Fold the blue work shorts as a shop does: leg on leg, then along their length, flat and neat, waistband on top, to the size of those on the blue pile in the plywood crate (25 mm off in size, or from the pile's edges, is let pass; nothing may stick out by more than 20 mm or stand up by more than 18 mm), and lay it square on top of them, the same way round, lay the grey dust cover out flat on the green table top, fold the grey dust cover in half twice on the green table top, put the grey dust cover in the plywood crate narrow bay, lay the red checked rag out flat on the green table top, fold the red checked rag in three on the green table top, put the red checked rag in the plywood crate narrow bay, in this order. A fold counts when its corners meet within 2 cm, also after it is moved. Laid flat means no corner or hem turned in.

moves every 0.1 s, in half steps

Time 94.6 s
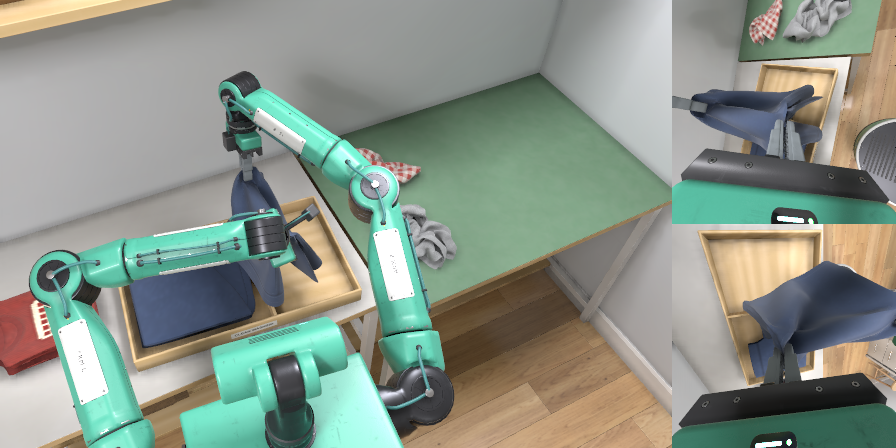C549 R454759509501597475544477413003e524725464 L476759464509579560538553424004e382730414

hold
hold
hold
hold
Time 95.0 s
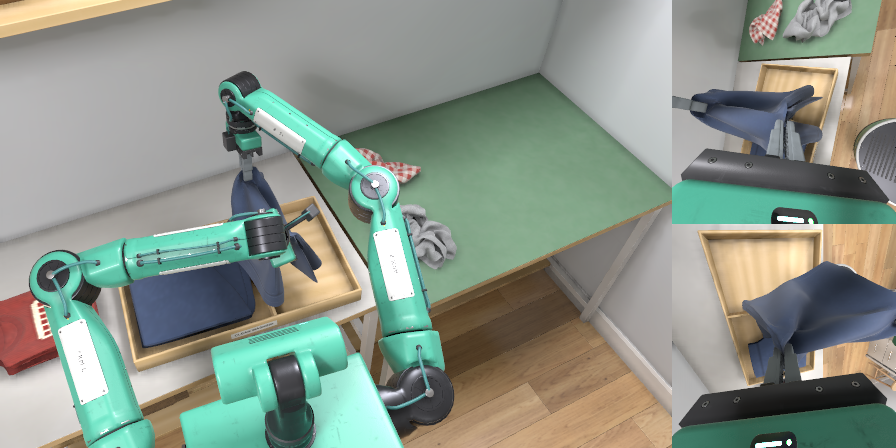C549 R454759509501597475544477413003e524725464 L476759464509579560538553424004e382730414

hold
hold
hold
hold
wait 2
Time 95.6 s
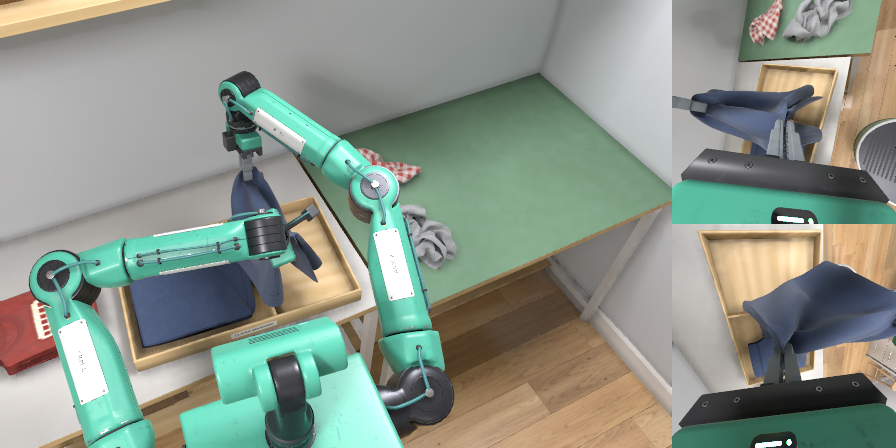C549 R454759509501597475544477413003e524725464 L476759464509579560538553424004e382730414

hold
hold
hold
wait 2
R498498501498504501500 L490498498501504502500
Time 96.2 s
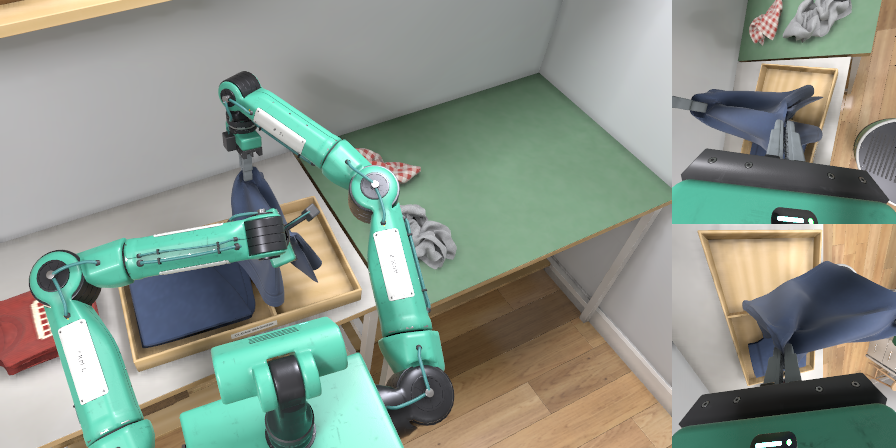C549 R454759509501597475544477413003e524725464 L476759464509579560538553424004e382730414

R495498504496510500500 L480498498501510502500
R490500508494516500500 L462498498502516504500
R487500510494522500500 L452498498504522505500
R488500512493524499500 L445498499504524505500
